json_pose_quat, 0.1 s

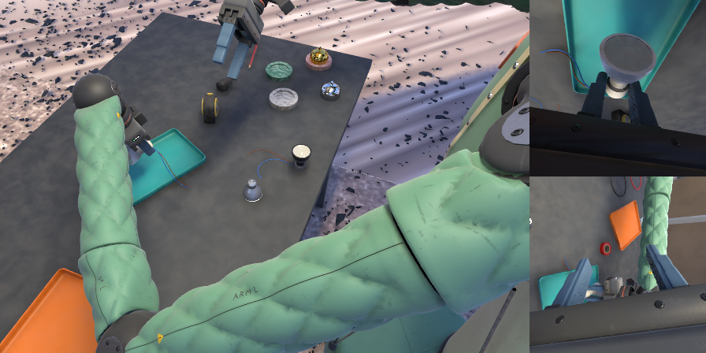R 611 49 331, -12 81 -57, -5 57 82, 70. L 803 146 88, -3 -33 -94, 95 -30 7, 27. Camera 195 592 816, 33 -55 -77, -85 -52 0
{"right": {"position": [0.611, 0.049, 0.331], "rotation": [0.044, 0.050, -0.884, -0.464], "gripper": 0.070}, "left": {"position": [0.803, 0.146, 0.088], "rotation": [0.126, 0.798, 0.579, -0.112], "gripper": 0.027}}

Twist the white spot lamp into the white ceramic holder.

{"right": {"position": [0.612, 0.049, 0.330]}, "left": {"position": [0.805, 0.155, 0.055], "rotation": [0.092, 0.793, 0.591, -0.113], "gripper": 0.000}}
